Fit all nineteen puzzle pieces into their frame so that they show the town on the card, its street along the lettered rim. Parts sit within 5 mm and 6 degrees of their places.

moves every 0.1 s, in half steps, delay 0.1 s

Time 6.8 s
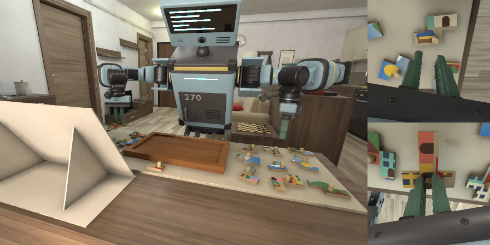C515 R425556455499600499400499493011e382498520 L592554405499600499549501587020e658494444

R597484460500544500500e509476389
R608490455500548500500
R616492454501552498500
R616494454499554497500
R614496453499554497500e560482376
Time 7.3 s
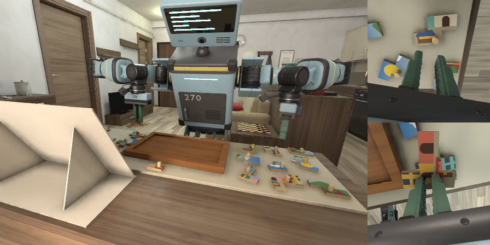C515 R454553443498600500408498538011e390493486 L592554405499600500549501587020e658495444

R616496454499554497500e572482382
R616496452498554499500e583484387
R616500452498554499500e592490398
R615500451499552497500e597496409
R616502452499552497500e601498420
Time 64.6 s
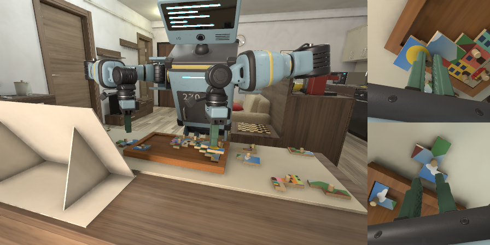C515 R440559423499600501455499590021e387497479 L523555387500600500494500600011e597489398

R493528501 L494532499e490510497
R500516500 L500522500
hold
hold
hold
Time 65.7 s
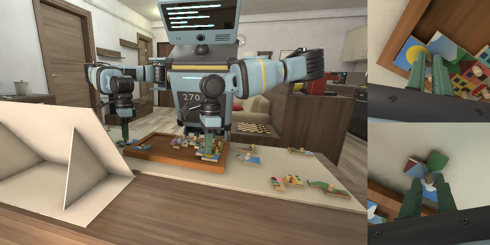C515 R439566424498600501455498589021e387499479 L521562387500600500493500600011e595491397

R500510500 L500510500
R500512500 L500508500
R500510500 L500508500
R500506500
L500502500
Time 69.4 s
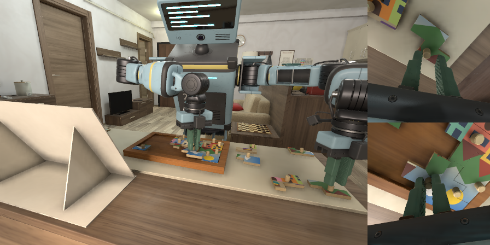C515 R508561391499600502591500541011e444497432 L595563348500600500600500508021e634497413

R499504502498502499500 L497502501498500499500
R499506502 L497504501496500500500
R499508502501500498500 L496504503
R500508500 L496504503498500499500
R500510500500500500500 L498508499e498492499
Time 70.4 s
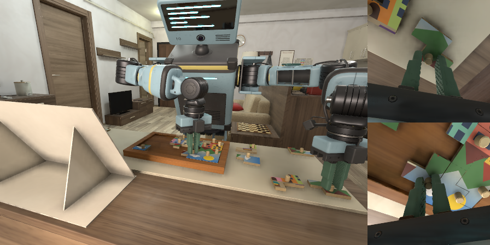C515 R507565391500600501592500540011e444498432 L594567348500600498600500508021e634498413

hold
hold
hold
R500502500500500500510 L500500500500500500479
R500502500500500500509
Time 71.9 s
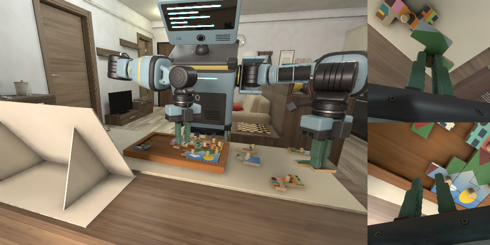C515 R493556394500600501591500542020e430493437 L581553356502600497589500545011e633492412

R398492518502496501500 L409492556499422502500e472488480
R398494518502496501500 L409494556499420502500e463490480
R400496518500496500500 L409496556499420502500e456488477
R398496518499496502500 L407496555499420502500e450490474
R396496519499496502500 L404496556499418502500e444490473
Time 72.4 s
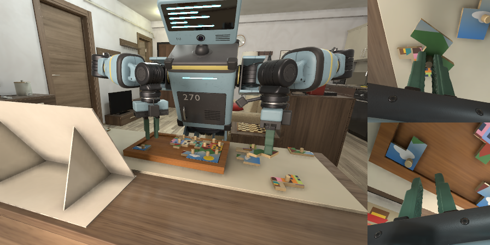C515 R465554399499600501589500545020e409492451 L556551370503600497536502593011e623489406

R396498517500496500500 L403496558498416504500
R396502519502496501500 L405500559498418504500
R393502519502496501500 L405502559499416502500e422486478
R394500518500496500500 L402502560499416502500
R388502520499496502500e460500561 L399502562498412504500
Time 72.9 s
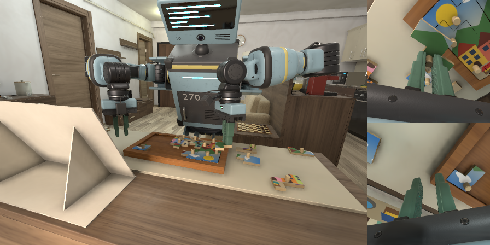C515 R437554404500600502587500548020e394494467 L530551386503600498461503592011e603486400

R387502519499496502500 L394502562500410504500
R384506520500496500500 L394506562500408504500
R383508521500496500500 L394510564500408504500
R386508520499496502500 L396508563498412504500e396490508
R401508517499496502500 L410506554499422502500
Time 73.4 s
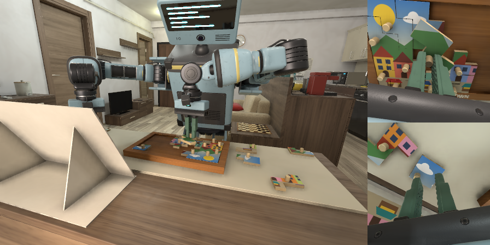C515 R406556409499600501585500552020e386495483 L501553403501600499405502532011e576484398

R418510514500496500500 L426506544499434502500
R442522510 L447516532501452503500
R462532506 L465522523501468503500
R481534502 L484530510499484502500
R496526500 L495530502
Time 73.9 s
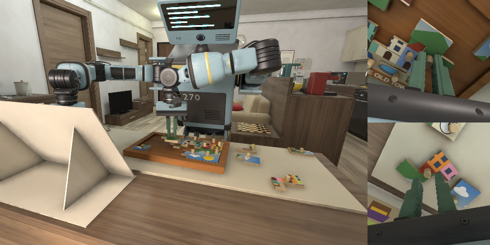C515 R391562412499600501585500553020e384498487 L488558411501600499400501493011e562486401

R501514498 L500518500
hold
R500500500
hold
L500500500502500501500
R500504500502500501500 L500504500505500503500
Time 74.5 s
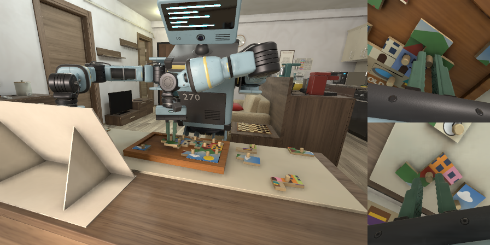C515 R391564411499600501585500553020e384499487 L488560411500600500400500493011e562487401

R502508501 L497508501508502502500
R502510501 L497510501
R500510500 L499510502
R499510502 L500510500
R500510500 L500510500
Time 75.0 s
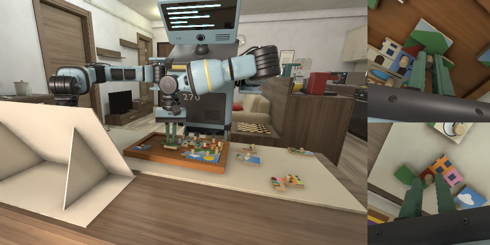C515 R391566412499600502584500554020e384499487 L488563411499600503400500494011e562490400

R500510500 L500510500
R500510500 L500508500
L500506500
hold
hold
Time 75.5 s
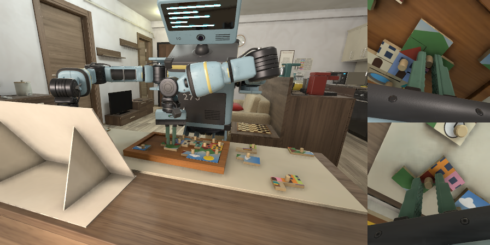C515 R391568412499600502584500553020e385500486 L488564411499600503400500494011e562491400

R500500500501500498480 L500502500500500500510
hold
R500500500500500500500
hold
R498494499e500490500 L500496500
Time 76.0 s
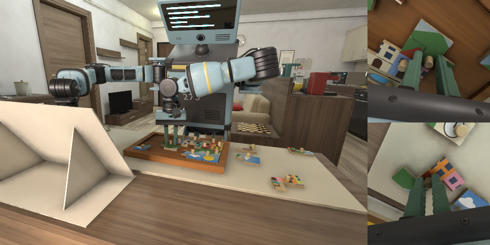C515 R392568412499600502585499553011e385500486 L488564411499600502400500494021e562491400

R500472500 L500478500
R504448500 L504460500
R521440501500498500500 L518460495
R543444503500496500500 L536470491
R573460504500496500500 L560478482
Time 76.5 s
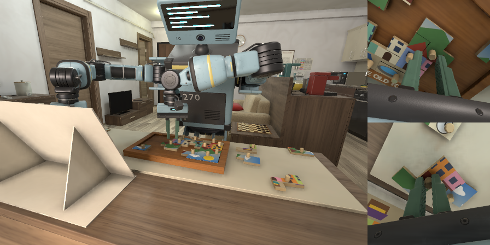C515 R396556412499600502584500555011e384495487 L491557410499600503400499494021e566486400

R598476505500494500500 L582482477498502499500
R615486505500492500500e511486472 L597488474e597480493
R622490505500492500500 L602490472498502499500
R624494506500492500500 L602494473
R623498508503490499500 L602498473
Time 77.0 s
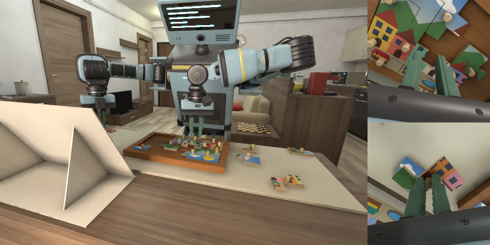C515 R426552413498600501580501560011e388493479 L517553403499600501400499495021e592483398

R624500506501490498500e531492440 L602500472498502499500
R624504506501492498500e538492434 L603502470
R624508506500492500500e545496430 L604506473
R619508506500492500500e553500428 L599510474
R606510506500492500500e550496438 L587510475
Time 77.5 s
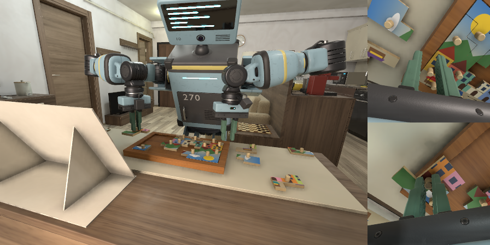C515 R459553415498600501575501566011e399491461 L544554396499600500400499496021e619485405

R589512505501494498500 L574512480501502498500
R564516502501496498500 L552522485
R541526502 L533534491
R518530500 L515534496
R504530500 L504528500
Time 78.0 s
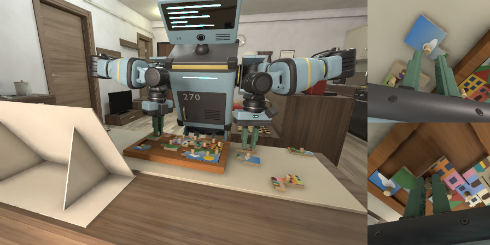C515 R475559416498600502573500569011e408493451 L557561393500600501400500497021e630489410

R500518500 L500514500
R500506500498498499500 L500504500
hold
R497500501500500500500
hold
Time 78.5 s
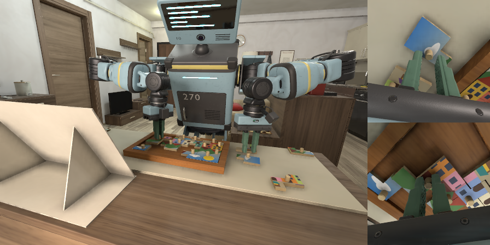C515 R475561416499600501572500569011e408495452 L557563393500600500400500497021e630490410

R500504500 L500504500
R502508501 L503510499498500499500
R500508500 L503512499
R500508500 L500510500
R500508500 L500510500
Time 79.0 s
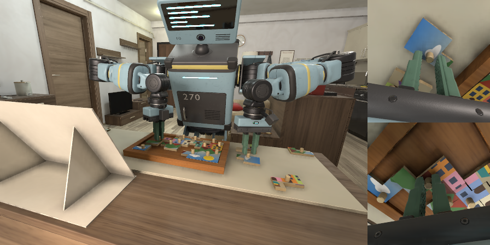C515 R475563416499600501572500569011e408496451 L558565393500600500400500497021e630491410

R500510500 L500510500
R500510500 L500510500
R500508500 L500510500
hold
L500502500
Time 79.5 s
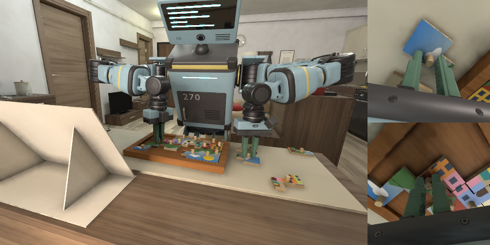C515 R475565416499600501572500569011e408497451 L558567393500600500400500497021e629492410

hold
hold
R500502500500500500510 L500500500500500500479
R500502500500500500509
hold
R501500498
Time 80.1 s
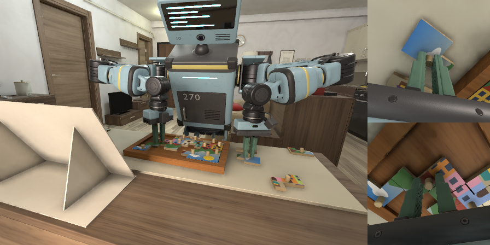C515 R475565416499600501572500569020e408497451 L558567393500600500400500497011e629492410

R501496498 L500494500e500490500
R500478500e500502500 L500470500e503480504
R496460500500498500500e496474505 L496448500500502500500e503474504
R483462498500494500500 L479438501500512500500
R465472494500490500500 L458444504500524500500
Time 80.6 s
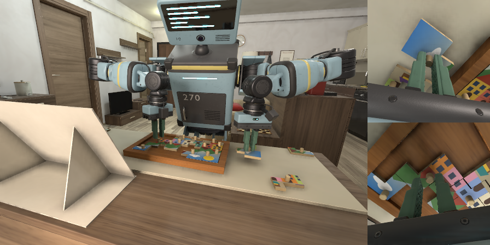C515 R473558416498600501571500571020e407493452 L556558393500600499400500501011e629487410

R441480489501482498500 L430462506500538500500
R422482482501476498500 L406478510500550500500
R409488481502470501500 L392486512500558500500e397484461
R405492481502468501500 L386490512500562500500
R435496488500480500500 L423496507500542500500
